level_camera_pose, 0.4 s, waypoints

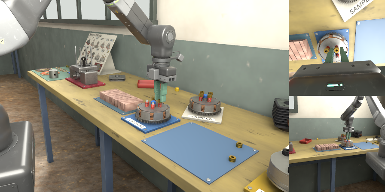R 63 272 818, 0 100 0, 62 0 -78, 21. Base. Camera 360, 0 31 95, 100 -2 0
R516568455500600500562500422021 B500500500

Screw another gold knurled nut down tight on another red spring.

R516568455500600500556500417000
